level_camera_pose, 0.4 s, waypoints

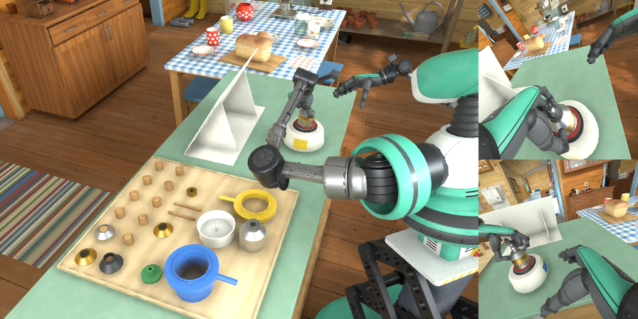R 413 719 1254, -57 65 -50, -68 -4 73, 96, tips 15 -12 123, 21 106 124, 4 106 125, -13 107 122, -28 104 102. L 245 730 1174, 22 98 0, 16 -4 -99, 31, tips 15 -15 110, 16 -78 110, 6 -43 69, -10 -41 63, -21 -40 57. Base. Camera 858, 0 63 78, 100 0 0
R603680563443565450432496573096t500500500i500500500m500500500r500500500l500500500 L561683543522598500516496401031t500500500i500500500m500500500r500500500l500500500 B500500500

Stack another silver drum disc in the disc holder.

R603680564 L561682543522597499516496401032t500501502i500499503m500500501
